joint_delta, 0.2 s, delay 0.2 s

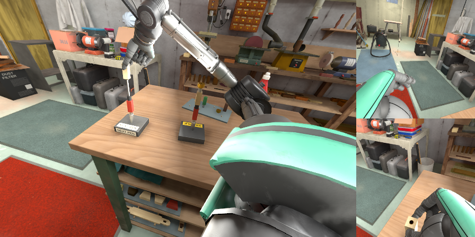R joints 91 71 -51 107 61 -92 98, 554 -358 1196, 47 34 -82, 53 -85 -5, 7, tips 15 30 125, 16 61 126, 7 44 66, -10 41 59, -22 41 54. L joints 86 47 -42 134 55 -91 108, 448 54 1235, 38 -65 -66, -91 -38 -15, 96, tips 15 12 123, 21 -106 124, 4 -106 125, -13 -107 122, -28 -104 102. Torso joints 249. Base. Head -52 30. Camera 109 -71 1320, 47 -68 -56, -78 -62 9

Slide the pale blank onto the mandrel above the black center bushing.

R496502500511499499509493t502508498i501492498m500500500r500501499l501499501 B500500500 E500500
